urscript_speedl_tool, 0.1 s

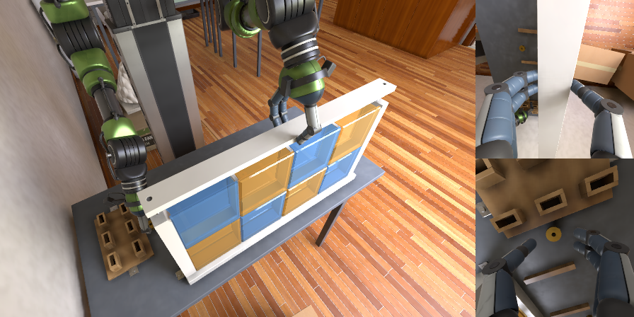R -295 650 352, -11 99 2, -29 -5 96, 58, tips 0 -38 145, 12 37 147, -12 37 147. L 102 339 386, -2 100 3, 53 3 -85, 44, tips 0 31 145, 12 -31 146, -12 -31 146. Base. Camera 706, -2 74 67, 100 3 0

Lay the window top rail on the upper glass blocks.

speedl(in_tool([0.000, 0.000, 0.000, 0.00, 0.00, 0.00]), a=5) # right
rq_move(137) # right
set_thumb([0.000, 0.000, 0.000]) # right
set_index([0.000, 0.000, 0.000]) # right
set_middle([0.000, 0.000, 0.000]) # right
speedl(in_tool([0.000, 0.002, 0.016, 0.00, 0.00, 0.00]), a=5) # left
rq_move(197) # left
set_thumb([0.000, 0.000, 0.000]) # left
set_index([0.000, 0.000, 0.000]) # left
set_middle([0.000, 0.000, 0.000]) # left
set_base([0.000, 0.000, 0.00])
